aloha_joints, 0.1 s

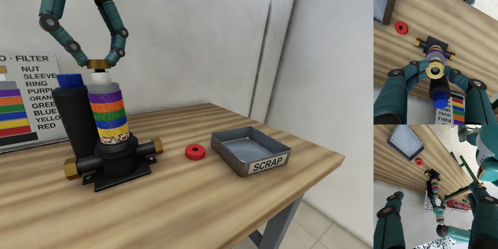R joints 80 101 -34 109 -43 86 70, 360 -264 420, 16 55 -82, -90 43 11, 126, tips 0 -75 146, 12 74 147, -12 74 147. L joints 132 41 -117 80 -47 72 173, 505 76 257, -1 0 -100, -57 82 0, 27, tips 0 23 144, 12 -20 146, -12 -23 146. Torso joints 478. Base. Head -12 24. Camera 198 -20 251, 89 -20 -41, -21 -98 0
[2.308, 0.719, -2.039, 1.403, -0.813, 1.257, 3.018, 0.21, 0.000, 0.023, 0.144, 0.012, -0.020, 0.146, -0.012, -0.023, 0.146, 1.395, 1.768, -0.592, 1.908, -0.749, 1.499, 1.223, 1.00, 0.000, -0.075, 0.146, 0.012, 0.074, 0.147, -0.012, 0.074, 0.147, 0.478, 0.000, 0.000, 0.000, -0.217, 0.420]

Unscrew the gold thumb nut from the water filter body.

[2.307, 0.715, -2.038, 1.395, -0.818, 1.266, 3.000, 0.12, 0.000, 0.024, 0.144, 0.012, -0.021, 0.146, -0.012, -0.024, 0.146, 1.395, 1.766, -0.592, 1.907, -0.751, 1.499, 1.224, 1.00, 0.000, -0.075, 0.146, 0.012, 0.074, 0.147, -0.012, 0.074, 0.147, 0.479, 0.000, 0.000, 0.000, -0.217, 0.420]
